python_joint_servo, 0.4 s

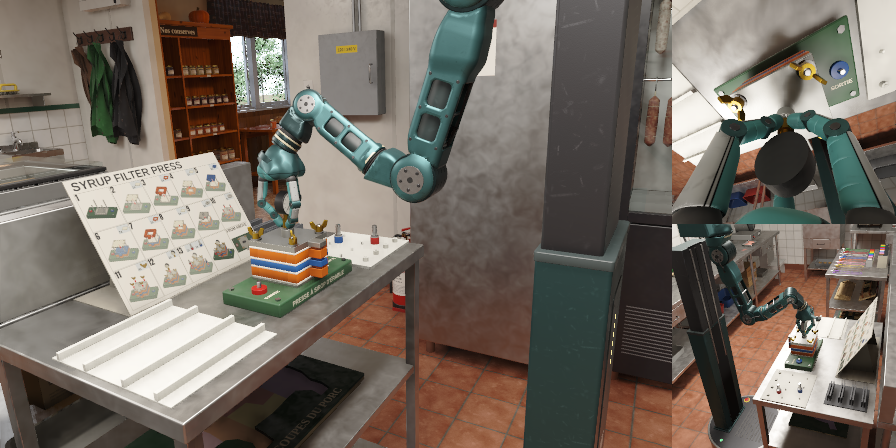R joints -4 10 117 22 -92 157, 454 71 144, -4 4 -100, -82 -58 1, 11, tips 0 -10 151, 11 7 150, -16 9 151. Torso joints 830. Base. Camera -231 902 435, 53 -80 -27, -84 -54 -4
arm.servo_j([-0.063, 0.176, 2.034, 0.381, -1.611, 2.742])
arm.gripper.move(0.011)
arm.move_thumb(0.000, -0.010, 0.151)
arm.move_index(0.011, 0.007, 0.150)
arm.move_middle(-0.016, 0.009, 0.151)
torso.move(0.830)
base.move(0.000, 0.000, 0.000)

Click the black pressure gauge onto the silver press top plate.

arm.servo_j([-0.073, 0.197, 2.064, 0.371, -1.667, 2.767])
arm.gripper.move(0.021)
arm.move_thumb(-0.001, 0.015, 0.134)
arm.move_index(-0.018, -0.011, 0.126)
arm.move_middle(0.018, -0.011, 0.125)
